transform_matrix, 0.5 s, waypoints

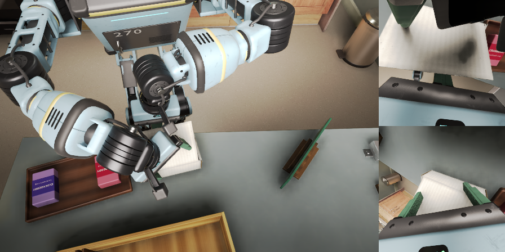R 607 9 877, -20 40 -89, 38 -81 -45, 100. L 511 -14 872, 3 -9 -100, 1 -100 9, 0. Base. Camera 870 4 1467, -51 10 -85, 22 98 -1
right matrix: 0.901 0.384 -0.201 0.607 0.434 -0.806 0.403 0.009 -0.007 -0.451 -0.893 0.877; gripper: 0.100
left matrix: 0.999 0.010 0.033 0.511 0.013 -0.996 -0.086 -0.014 0.032 0.086 -0.996 0.872; gripper: 0.000
base: 0.000 0.000 0.000

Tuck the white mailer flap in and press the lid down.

right matrix: 0.901 0.385 -0.202 0.607 0.435 -0.806 0.402 0.009 -0.008 -0.450 -0.893 0.874
left matrix: 0.996 0.020 0.085 0.510 0.027 -0.996 -0.086 -0.014 0.083 0.088 -0.993 0.893
